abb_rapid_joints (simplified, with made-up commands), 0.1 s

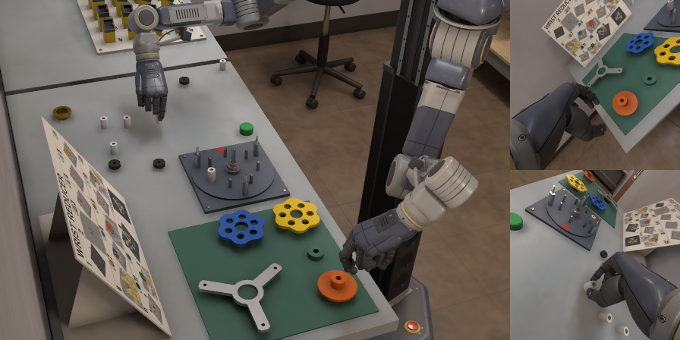R joints 85 50 -74 77 83 -87 -80, 408 -395 53, 0 0 -100, 43 90 0, 5, tips 15 31 124, 16 58 125, 7 44 68, -10 40 60, -21 40 54. L joints 20 28 23 99 27 -113 -62, 441 346 134, 0 0 -100, -82 57 1, 41, tips 15 -19 124, 23 -75 125, 7 -75 126, -10 -40 66, -22 -39 60. Torso joints 661. Base. Camera 1252 922 1125, -52 -58 -63, -76 64 4
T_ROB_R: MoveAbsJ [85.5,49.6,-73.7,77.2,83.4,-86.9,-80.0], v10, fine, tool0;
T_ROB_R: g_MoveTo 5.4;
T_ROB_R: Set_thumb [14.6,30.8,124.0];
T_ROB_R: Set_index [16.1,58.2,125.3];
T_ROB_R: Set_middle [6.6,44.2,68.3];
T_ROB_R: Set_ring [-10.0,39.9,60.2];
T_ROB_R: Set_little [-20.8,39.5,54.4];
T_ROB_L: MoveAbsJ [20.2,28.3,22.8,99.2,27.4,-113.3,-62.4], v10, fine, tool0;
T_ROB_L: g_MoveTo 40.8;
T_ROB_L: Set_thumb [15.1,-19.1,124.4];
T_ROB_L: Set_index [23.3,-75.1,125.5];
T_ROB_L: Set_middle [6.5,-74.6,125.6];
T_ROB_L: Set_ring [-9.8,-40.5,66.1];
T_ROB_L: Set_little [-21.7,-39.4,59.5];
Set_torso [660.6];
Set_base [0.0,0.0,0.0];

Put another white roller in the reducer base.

T_ROB_R: MoveAbsJ [87.6,47.2,-76.9,87.0,81.9,-88.0,-74.8], v400, fine, tool0;
T_ROB_R: g_MoveTo 0.0;
T_ROB_R: Set_thumb [15.9,42.5,120.7];
T_ROB_R: Set_index [17.7,47.7,121.6];
T_ROB_R: Set_middle [6.6,44.1,66.2];
T_ROB_R: Set_ring [-10.0,40.9,57.9];
T_ROB_R: Set_little [-20.7,39.6,52.8];
T_ROB_L: MoveAbsJ [20.2,28.2,22.8,99.1,27.4,-113.2,-62.4], v10, fine, tool0;
T_ROB_L: g_MoveTo 40.5;
T_ROB_L: Set_thumb [15.2,-19.1,123.9];
T_ROB_L: Set_index [23.3,-75.2,125.4];
T_ROB_L: Set_middle [6.5,-74.2,125.6];
T_ROB_L: Set_ring [-9.8,-40.4,65.4];
T_ROB_L: Set_little [-21.3,-39.4,58.9];
Set_base [0.1,-0.1,0.0];
